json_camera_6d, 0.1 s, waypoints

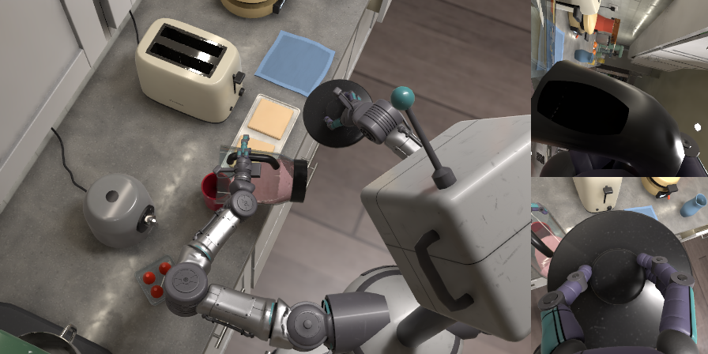R 146 -140 1266, -34 -24 91, 63 -78 3, 41, tips 0 -30 96, 8 20 96, -8 26 97. L -42 -91 1404, 8 -91 41, -12 -42 -90, 0, tips 0 -4 90, 8 25 29, -8 26 29. Camera 1519, 3 -40 -92
{"right": {"position": [0.146, -0.140, 1.266], "rotation": [-0.700, -0.581, -0.415, 0.628, -0.777, 0.029], "gripper": 0.041, "thumb": [0.000, -0.030, 0.096], "index": [0.008, 0.020, 0.096], "middle": [-0.008, 0.026, 0.097]}, "left": {"position": [-0.042, -0.091, 1.404], "rotation": [-0.990, -0.019, 0.141, -0.120, -0.421, -0.899], "gripper": 0.000, "thumb": [0.000, -0.004, 0.090], "index": [0.008, 0.025, 0.029], "middle": [-0.008, 0.026, 0.029]}}

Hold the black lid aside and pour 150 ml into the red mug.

{"right": {"position": [0.147, -0.139, 1.265], "rotation": [-0.700, -0.581, -0.416, 0.628, -0.778, 0.029], "gripper": 0.027, "thumb": [0.000, -0.011, 0.092], "index": [0.008, 0.007, 0.093], "middle": [-0.008, 0.008, 0.093]}, "left": {"position": [-0.045, -0.092, 1.400], "rotation": [-0.981, 0.009, 0.194, -0.179, -0.436, -0.882], "gripper": 0.000, "thumb": [0.000, -0.006, 0.089], "index": [0.008, -0.008, 0.013], "middle": [-0.008, -0.009, 0.013]}}
